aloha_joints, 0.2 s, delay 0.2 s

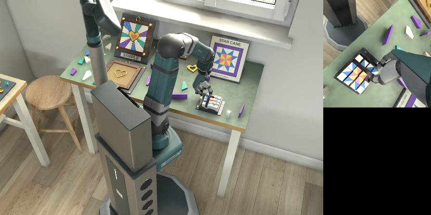R joints -13 11 124 44 -106, 436 51 817, 31 -52 -80, -38 70 -61, 1, tips 20 34 123, 19 59 108, 6 40 64. Torso joints 468. Base. Camera -520 -737 2108, 42 51 -75, 76 -64 0
[-0.232, 0.195, 2.165, 0.764, -1.844, 0.01, 0.020, 0.034, 0.123, 0.019, 0.059, 0.108, 0.006, 0.040, 0.064, 0.468, 0.000, 0.000, 0.000]

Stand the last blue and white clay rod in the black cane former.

[-0.232, 0.197, 2.165, 0.762, -1.845, 0.08, 0.022, 0.026, 0.124, 0.019, 0.058, 0.108, 0.006, 0.041, 0.064, 0.468, 0.000, 0.000, 0.000]
